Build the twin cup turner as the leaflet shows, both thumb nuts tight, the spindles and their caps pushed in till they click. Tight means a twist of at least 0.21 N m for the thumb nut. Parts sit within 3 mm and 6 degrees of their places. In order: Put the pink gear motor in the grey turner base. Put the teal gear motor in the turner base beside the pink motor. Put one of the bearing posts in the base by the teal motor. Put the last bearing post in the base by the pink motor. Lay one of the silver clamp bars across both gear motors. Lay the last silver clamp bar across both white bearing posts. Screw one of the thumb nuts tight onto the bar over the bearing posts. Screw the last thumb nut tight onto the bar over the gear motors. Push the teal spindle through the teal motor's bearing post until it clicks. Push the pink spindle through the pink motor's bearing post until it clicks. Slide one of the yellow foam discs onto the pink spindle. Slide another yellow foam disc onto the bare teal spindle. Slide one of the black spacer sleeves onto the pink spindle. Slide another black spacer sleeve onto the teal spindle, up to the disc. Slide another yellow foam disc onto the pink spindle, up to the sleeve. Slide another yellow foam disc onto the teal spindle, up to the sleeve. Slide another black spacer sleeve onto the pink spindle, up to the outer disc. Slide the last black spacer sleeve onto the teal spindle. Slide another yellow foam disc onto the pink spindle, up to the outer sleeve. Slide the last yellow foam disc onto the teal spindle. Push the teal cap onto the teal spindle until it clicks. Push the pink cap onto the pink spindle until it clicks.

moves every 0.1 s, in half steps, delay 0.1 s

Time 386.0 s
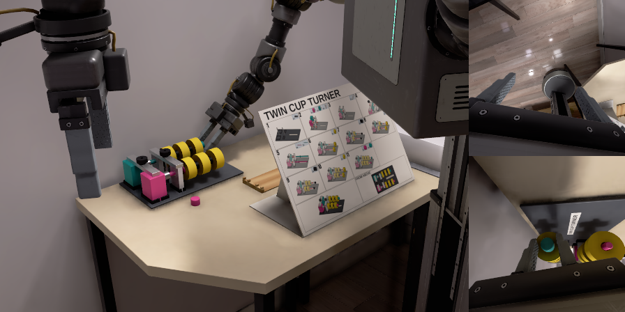C525 R474653604435569469559521422033e545547629 L462559378500600500490500599110e520481358

hold
L500500497
R500498500500500500512
R506482499
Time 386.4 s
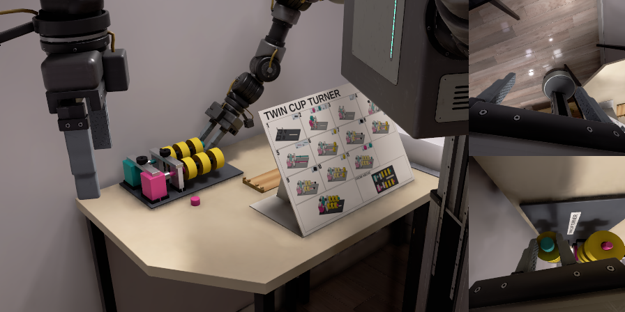C525 R474653604435569469559521422033e545547629 L461559378500600500490500599110e520481358

R512462494
R521440476500504497500
R524428450497508495500
R520430419495510493500
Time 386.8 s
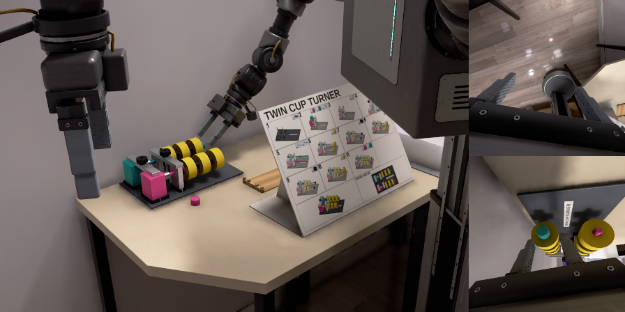C525 R477642600435570471557519420045e553539631 L461559378500600500490500599110e520481358

R513446396493510492500
R506466382493510492500
R499484378493512492500
R494502378492512494500
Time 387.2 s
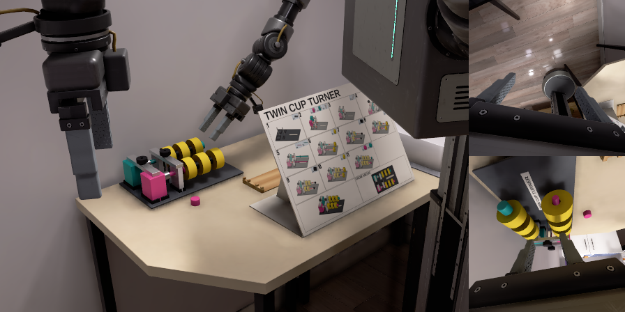C525 R479634578437572473552513415045e552539631 L462559378500600500490500599110e520481358

R489514377491512493500e414550473
R484532384492512494500e403564462
R476544392492512494500e397570450 L500500500
R475570409492512494500
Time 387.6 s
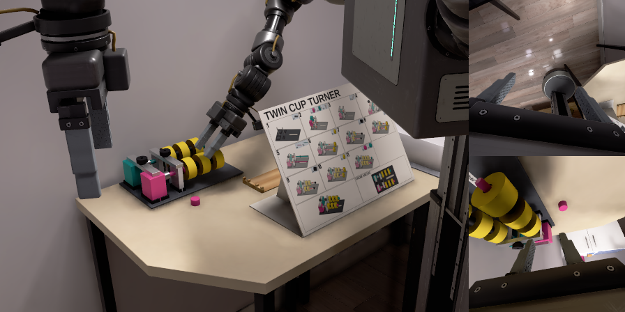C525 R476640554438574474544506411045e533551624 L461559378500600500490500599110e520481358

R468580427491512495500
R476578456494510495500
R482562478497506498500
R492534494498504499500
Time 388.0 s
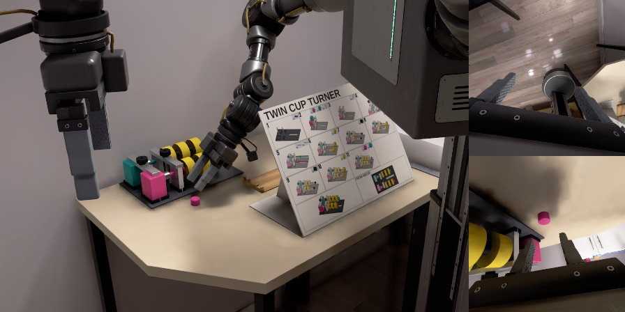C525 R470655543438574475538501408045e522565614 L461559378500600500490500599110e520481358

hold
R500500500
hold
hold
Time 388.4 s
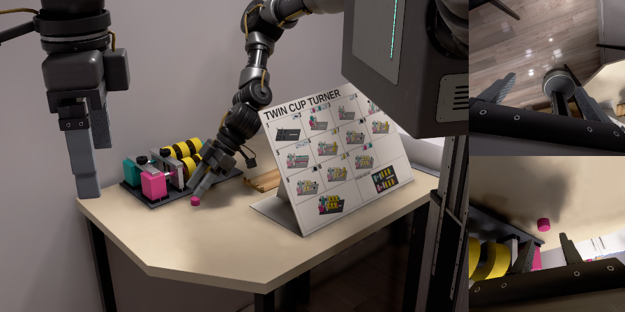C525 R470657543438574475537500407045e521566613 L461559378500600500490500599110e520481358

hold
R499510502
R497520500
R497526500
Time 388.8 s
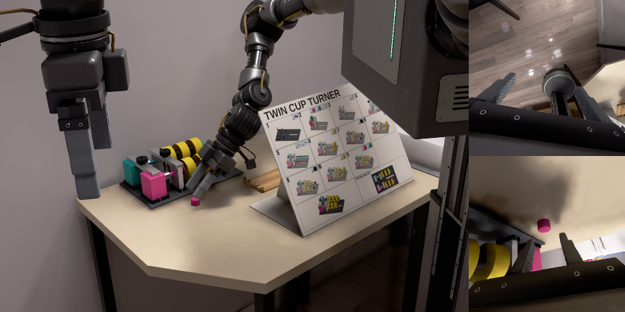C525 R470659543438574475537500407045e521567612 L461559378500600500490500599110e520481358

R497528500
R500526500
R500520500
R502510501
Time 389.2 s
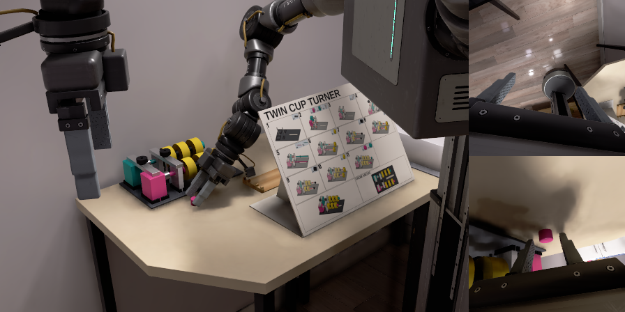C525 R469664543438574475537500407045e520570611 L461559378500600500490500599110e520481358

R502504501
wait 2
R501500498500498500460
R501500498500498500460
R500500500500500500460
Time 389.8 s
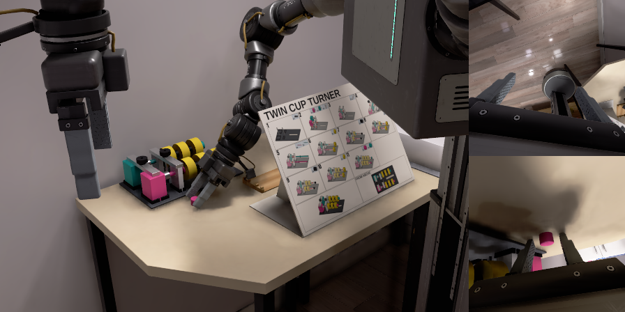C525 R469664543438574475538500408037e520570610 L461559378500600500490500599110e520481358

R500500500500500500470
R500500500
hold
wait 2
R503484502502498501500e496486505
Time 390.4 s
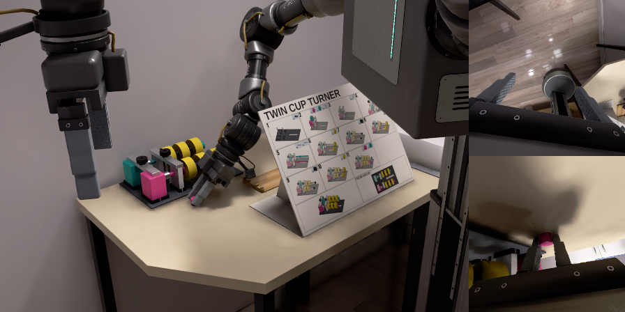C525 R469664543438574475538500408023e520570610 L461559378500600500490500599110e520481358

R505470507508490503500
R513468515518472509500
R524480521530452516500
R533486529540440521500
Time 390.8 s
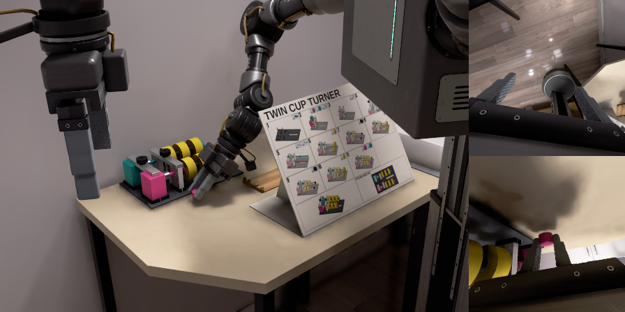C525 R472659546439574472554514417023e522565614 L461559378500600500490500599110e520481358

R537492531543436523500
R538496532543432526500
R537496531543432526500
R538496532543432529500
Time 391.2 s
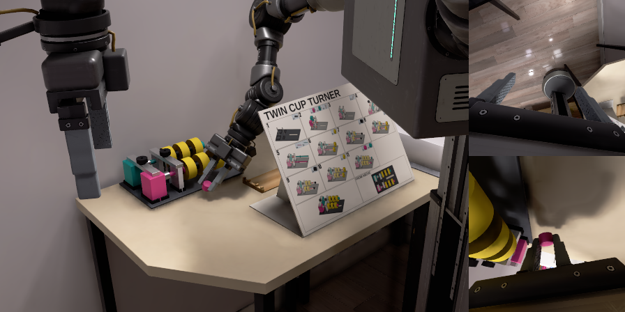C525 R479658552440573466579545457023e529561619 L461559378500600500490500599110e520481358

R538496532543434529500
R540496534542434531500
R538496535541436532500
R539496538542436533500e544482522
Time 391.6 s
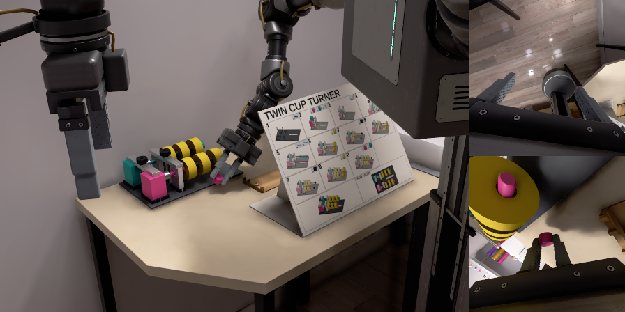C525 R487657559442571461574566510023e535557624 L461559378500600500490500599110e520481358

R536496538543434536500
R536494541543434536500
R532494543540436536500
R530492546540436536500
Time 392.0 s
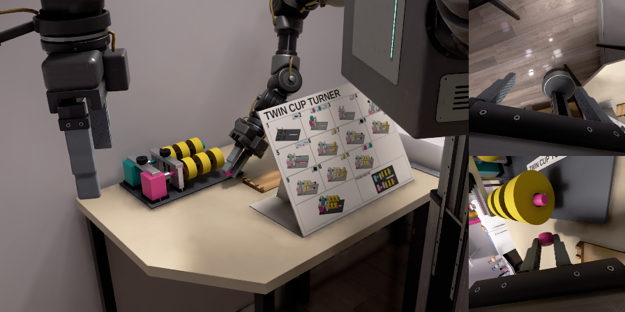C525 R494656567443569455541571558023e543553627 L461559378500600500490500599110e520481358

R526492548540436539500
R519492550540436539500
R511490554539436541500
R498488552538438542500
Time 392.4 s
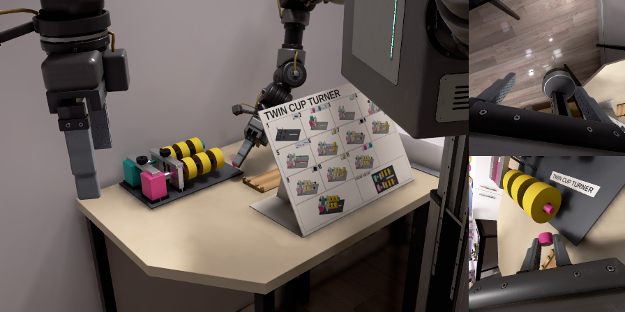C525 R498654577446567450490555583023e548548629 L461559378500600500490500599110e520481358

R488488551536440541500
R476492540532446537500
R470494532528454532500
R473502512518472519500
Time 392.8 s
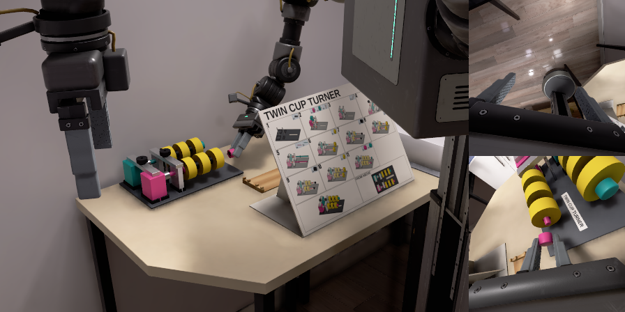C525 R495652586449565444447527580023e549546630 L461559378500600500490500599110e520481358

R478506498510486510500
hold
hold
hold
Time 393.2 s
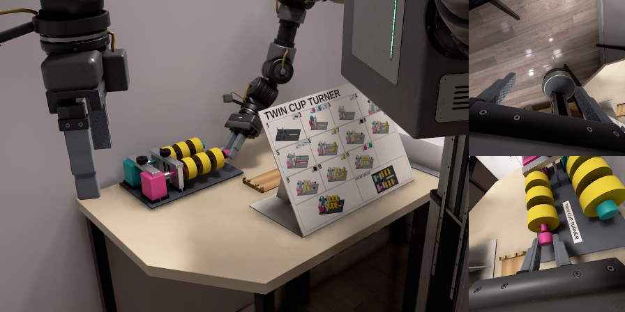C525 R492653586449566444441521578023e547547629 L461559378500600500490500599110e520481358

R494500495
R489502491
R486502489
R489500491
R487500487
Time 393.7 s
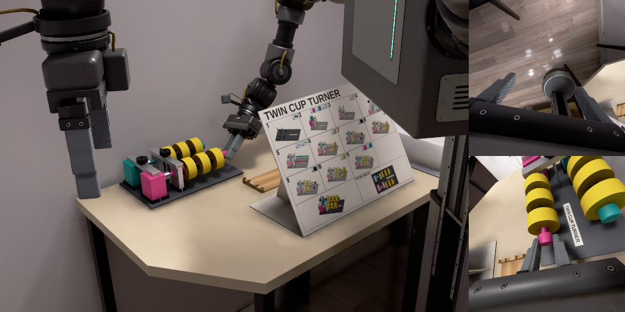C525 R490654584449566444441521578023e546548629 L461559378500600500490500599110e520481358

R483502486499500502500
R483504486
R481504485498502503500
R480504484 L498502499
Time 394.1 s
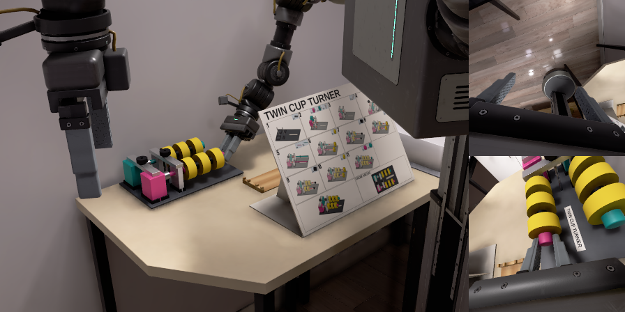C525 R488654583449565444441521578023e545549629 L462559378500600500490500599110e519481358

R483504486499500502500
R489502491500498500500 L495504496
R497500498501498498500
R502498501 L495502496
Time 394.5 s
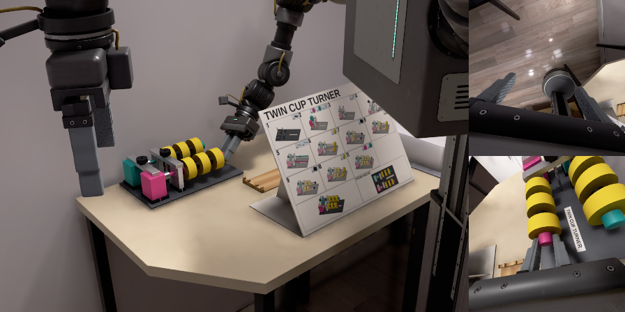C525 R488654583449565444441521578023e545548629 L462559378500600500490500599110e520481357

R505498504501500498500
R505498504 L500500500
R505498504 L500500503
hold
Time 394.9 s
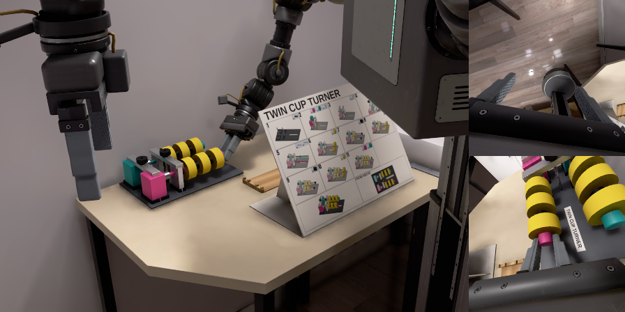C525 R488653583449566444441521578023e545548629 L462559377500600500489500599110e520481357

R505498504 L499498502
hold
L502500501
R505498504500500500511 L503500500
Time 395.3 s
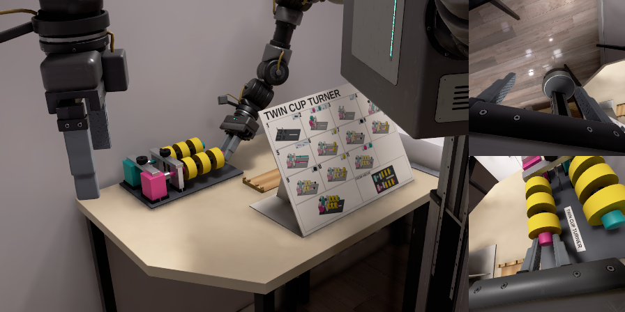C525 R488653583449566444441521578023e545548629 L461559378500600500489500599110e520481358

hold
hold
hold
hold
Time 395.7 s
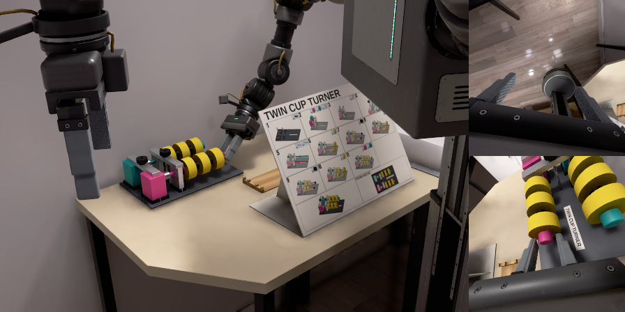C525 R489653584449566444441521578034e546548629 L461559378500600500490500599110e519481358

R498500499 L501500498
hold
L501500498
hold
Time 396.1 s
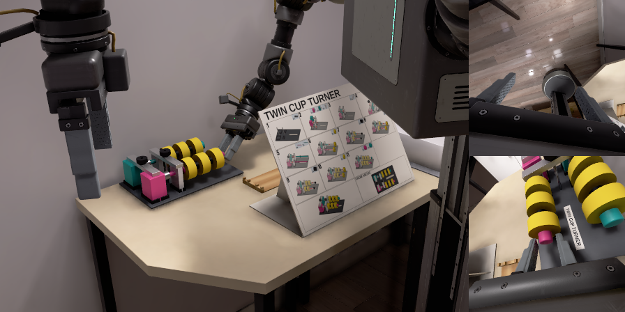C525 R489653583449566444441521578034e546548629 L461559378500600500490500599110e520481357

R502498501500500500536
R502482507
R506462515 L499500502
R510438523
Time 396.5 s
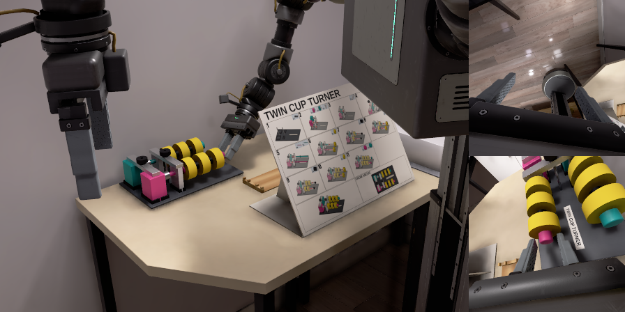C525 R489651584449566444441521578052e548545630 L461559378500600500490500599110e520481357

R513420528
R520410533
R526412535
R531422532
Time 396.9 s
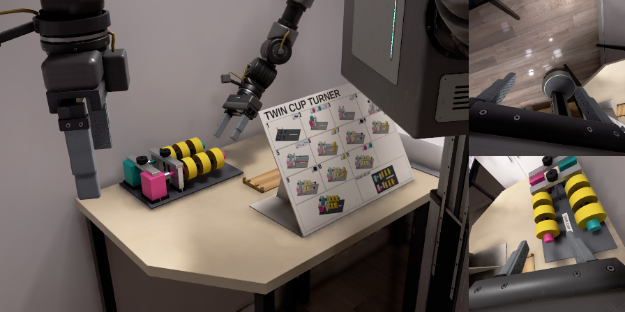C525 R492635590449566445441521578070e562532633 L461559378500600500490500599110e519481358

R533440526
R520464516
R508486506
hold
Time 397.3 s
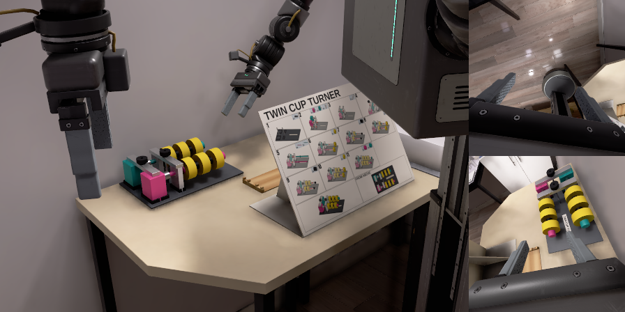C525 R497624595449566445441521578070e571525633 L462559378500600500490500599110e519481358

hold
hold
hold
hold
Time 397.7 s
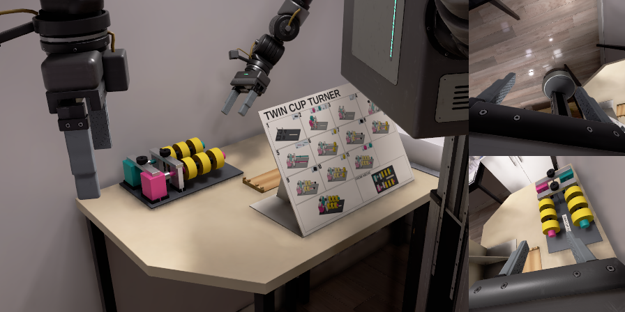C525 R497625595449566444441521578070e571525633 L461559378500600500490500599110e520481358

hold
hold
hold
hold
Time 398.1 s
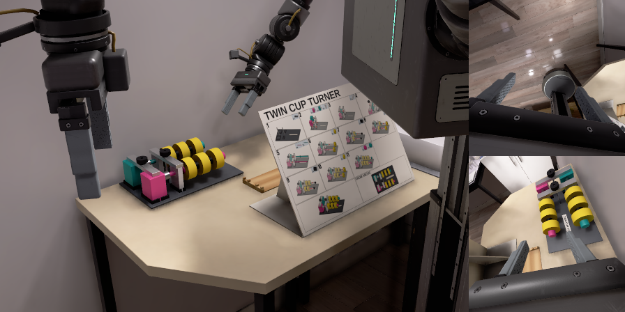C525 R497625595449566444441521578070e571526633 L461559378500600500490500599110e520481358

hold
hold
hold
hold
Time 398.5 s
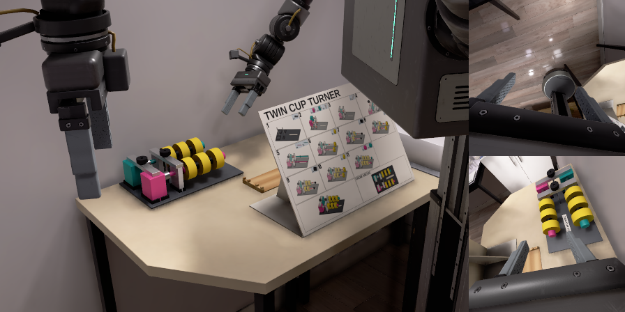C525 R497625595449566444441521578070e571526633 L461559378500600500490500599110e520481358

done
